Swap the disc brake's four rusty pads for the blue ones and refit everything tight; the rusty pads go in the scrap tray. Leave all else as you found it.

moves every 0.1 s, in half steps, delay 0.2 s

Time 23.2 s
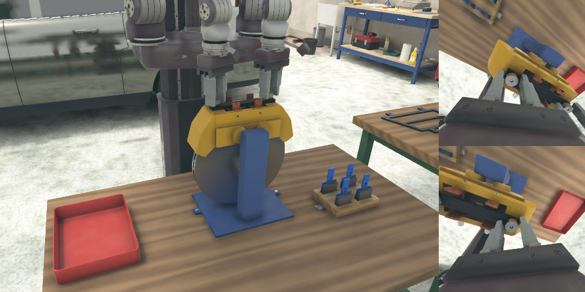C527 R496582472500600501441500419035e470466501 L534582488500600500428500431035e532464523

R499498502498454499500 L496500503500454500500
R499498502498412499500 L496498503500412500500
R499498502499392502500 L499498502500392500500
R498498503499390502500 L499498502499388502500
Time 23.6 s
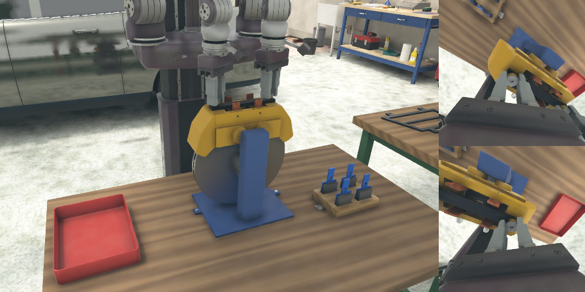C527 R496582473500600500461500408024e470466501 L534582488500600500445500417023e532464524

R498498503499388502500 L499498502499386502500
R498498503499388502500 L499498502499388502500
R498498503499390502500 L497498501500390500500
R498498503500390500500 L497498501500390500500
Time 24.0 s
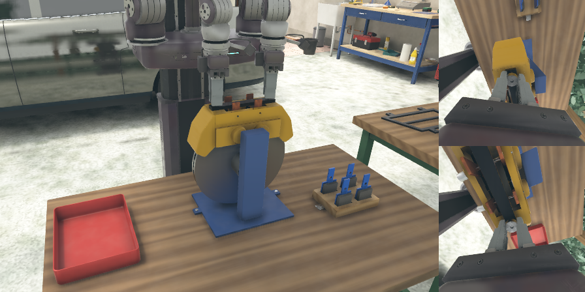C527 R496582472500600500550500413023e471466501 L534582488500600500534500406023e532464524

R498498503500388500500 L497498501499388502500
R498498503499386502500 L497498501499386502500
R498498503499388502500 L499498502499388502500
R498498503499390502500 L499498502499390502500
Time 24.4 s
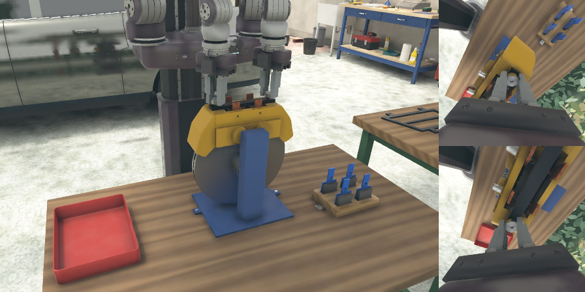C527 R496582472500600500595500468023e470466501 L534582488500600501588500452023e532464524

R498498503499388502500 L497498501497388501500
R498498503499388502500 L497498501497388501500
R498498503499390502500 L497498501499390502500
R498498503499388502500 L497498501499388502500
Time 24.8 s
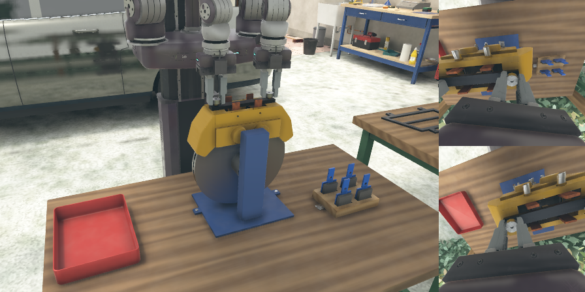C527 R496582472500600500588500548023e470466501 L534582488500600500595500531023e532464524

R498498503497388501500 L497498501499388502500
R498498503497388501500 L497498501499388502500
R498498503497388501500 L497498501497388501500
R498498503497388501500 L497498501497388501500
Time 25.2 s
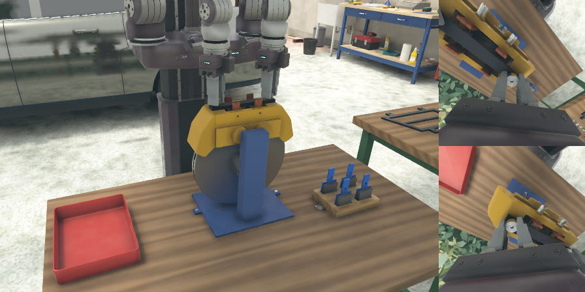C527 R497582472500600500514500599023e470466501 L534582488500600501532499595023e532464524

R496498503497388501500 L497498501497388501500
R496498503497388501500 L497498501497388501500
R496498503497388501500 L497498501497388501500
R498498503497388501500 L497498501498388499500
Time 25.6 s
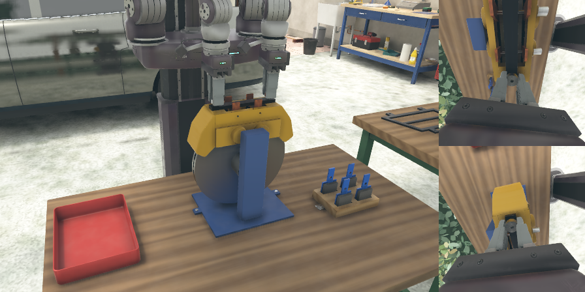C527 R496582473500600501446500584023e470466501 L534582488500600501461499592023e532464524

R498498503497388501500 L497498501500388500500
R498498503497396501500 L497498501497396501500
R499498502498434499500 L497498501498434499500
R499498502500476500500 L497498501500476500500
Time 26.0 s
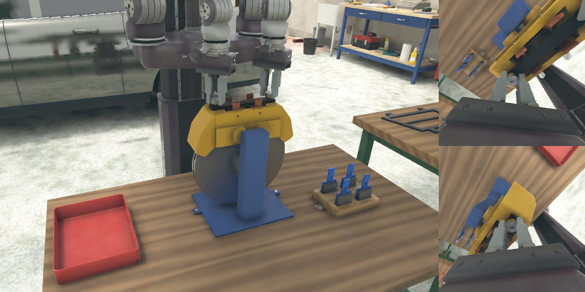C527 R496582473500600500401500517023e470466501 L534582488500600500406500535023e532464524

hold
hold
R499498502500500500512 L497498501500500500512
hold
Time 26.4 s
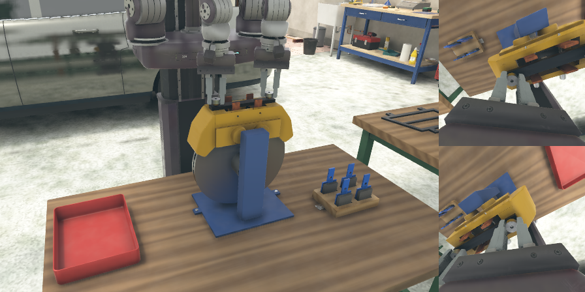C527 R496582473500600500400500498023e470466501 L534582488500600500401500515023e532464524

hold
hold
R498498503500508500500 L500498504500508500500
R498498503500546500500 L500498504500546500500
